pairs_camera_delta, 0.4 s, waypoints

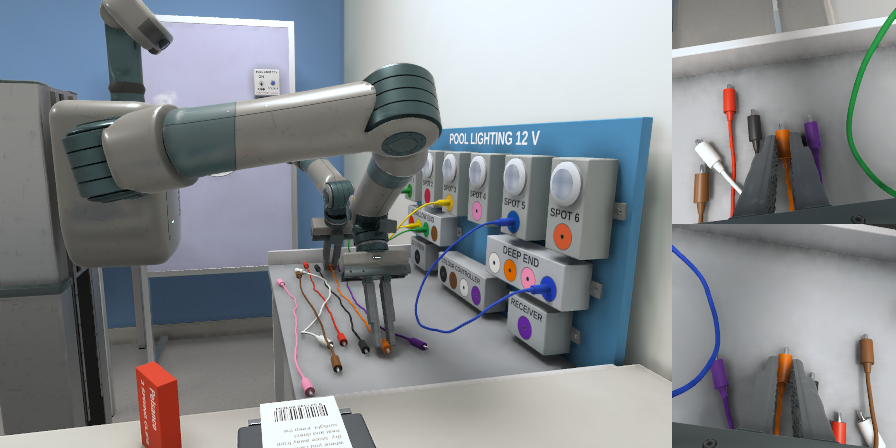R 89 214 842, 10 94 -33, -98 4 -19, 14. L -18 121 1358, -10 77 64, 98 -4 20, 14. Base. Camera 388, 0 -98 -18

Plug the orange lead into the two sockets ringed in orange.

R: position x=-1 y=-35 z=-4 rotation rx=+0.1 ry=+0.0 rz=+0.0 grip=-14 | L: position x=+0 y=-34 z=-9 rotation rx=+0.1 ry=+0.0 rz=+0.0 grip=-14 | base forward=+0 left=+0 turn_left=+0.0
